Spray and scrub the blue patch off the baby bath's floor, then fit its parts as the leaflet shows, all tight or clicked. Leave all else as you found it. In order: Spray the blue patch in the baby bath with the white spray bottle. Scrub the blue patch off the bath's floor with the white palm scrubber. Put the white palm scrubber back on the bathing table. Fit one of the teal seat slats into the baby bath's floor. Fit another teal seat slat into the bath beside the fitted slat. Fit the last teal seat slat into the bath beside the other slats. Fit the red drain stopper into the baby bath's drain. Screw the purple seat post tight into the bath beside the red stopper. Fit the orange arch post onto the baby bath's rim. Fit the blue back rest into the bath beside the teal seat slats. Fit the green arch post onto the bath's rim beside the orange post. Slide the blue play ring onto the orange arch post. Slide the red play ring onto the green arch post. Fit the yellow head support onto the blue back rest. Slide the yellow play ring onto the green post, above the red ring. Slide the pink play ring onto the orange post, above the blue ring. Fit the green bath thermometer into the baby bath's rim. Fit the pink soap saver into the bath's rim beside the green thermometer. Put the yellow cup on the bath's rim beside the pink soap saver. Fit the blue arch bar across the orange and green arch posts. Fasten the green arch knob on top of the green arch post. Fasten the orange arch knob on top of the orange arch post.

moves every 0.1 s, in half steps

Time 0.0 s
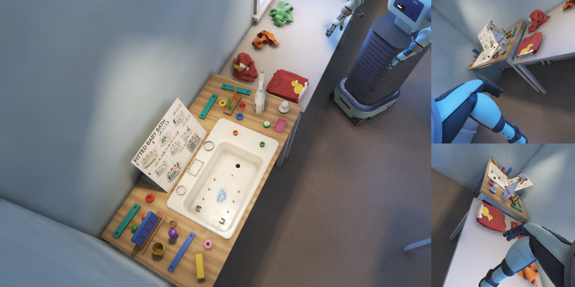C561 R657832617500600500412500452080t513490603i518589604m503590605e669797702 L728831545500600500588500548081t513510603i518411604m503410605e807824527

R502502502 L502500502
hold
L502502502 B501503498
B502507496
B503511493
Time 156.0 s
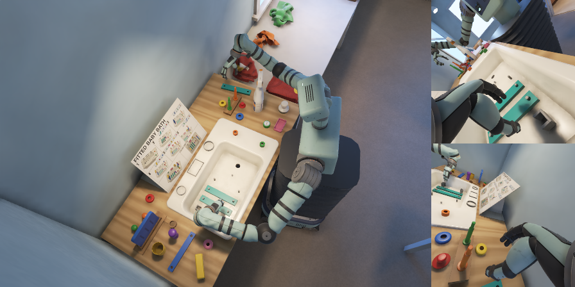C561 R497832539509597476411497454052t513507605i518571605m504572605e568834545 L477872351500600500454500411050t512492605i518429606m504429605e534833315

R511574535518470510500e499530484
R508564528516470512500e496526483
R506550520516470514500e494520482 L502500500
R502540511516470514500e489518483
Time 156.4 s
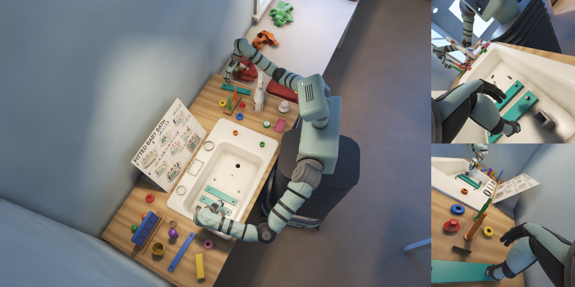C561 R498847546504599490425496434052t513507605i518571605m504572605e569841542 L477872351500600500454500411050t512492605i518429606m504429605e534833315

R501534506515470516500e487516483
R499532504515470516500
R497530503513472515500
R500530502513470517500
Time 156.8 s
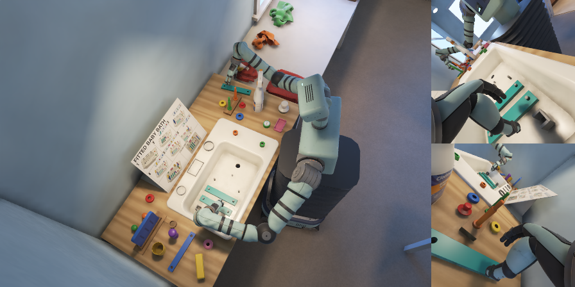C561 R497854548493600500442496418052t513507605i518571605m504572605e567845538 L477872351500600500454500411050t512492605i518429606m504429605e534833314

R499530504513470517500
R499530504513472515500
R500526502512476513500e501504496
R500522502510480510500
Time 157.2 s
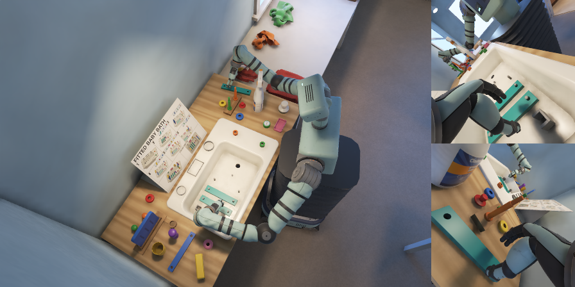C561 R496860549481598507462499408052t513507605i518571605m504572605e567848535 L477872351500600500454500411050t512492605i518429606m504429605e534833315

R502512502505488507500
hold
hold
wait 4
R502500502
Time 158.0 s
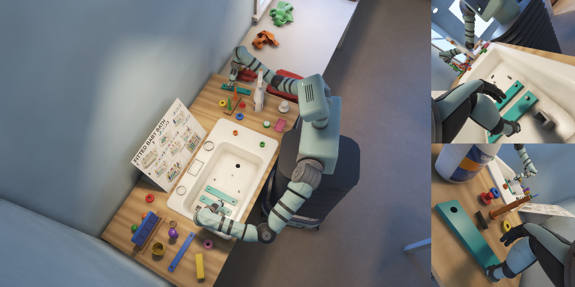C561 R496861549477597508467500406052t513507605i518571605m504572605e567848535 L477872351500600500454500411050t512492605i518429606m504429605e534833315

L503500503
hold
L502502500
R502502500
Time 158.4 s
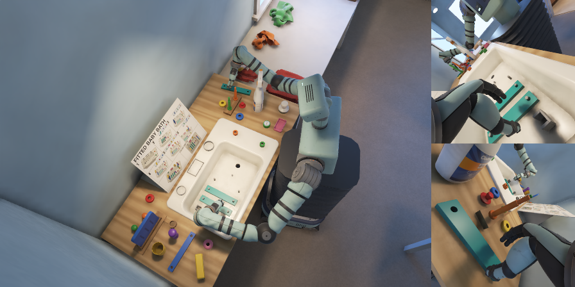C561 R496861549477597508467500406052t513507605i518571605m504572605e567848535 L477872352500600500454500411050t512492605i518429606m504429605e534833315

R502506500
R502522498
R501540496t500502500i500497500m500497500
R501546496t500504500i500495500m500495500
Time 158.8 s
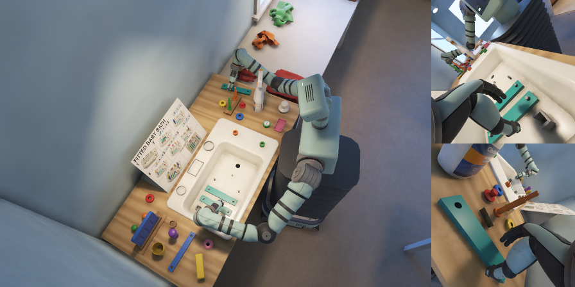C561 R495867549477597508467500406050t513508605i518570605m504571605e567850533 L477872352500600500454500411050t512492605i518429606m504429605e534833315

R500540498m500495500
R502522498502500500500t500504500i500495500m500495500
Rt500504500i500495500m500495500
R502502500t500504500i500495500m500495500
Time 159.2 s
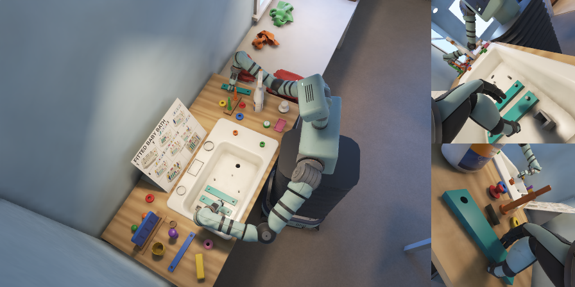C561 R495871549477597508467500406040t513512605i518565605m504565605e568852531 L477872352500600500454500411050t512492605i518429606m504429605e534833315

R502502500t500504500i500495500m500495500
Rt500504500i500495500m500495500
Rt500504500i500495500m500495500
Rt500501500i500499500m500499500
Rt500507499i500496499m500499499
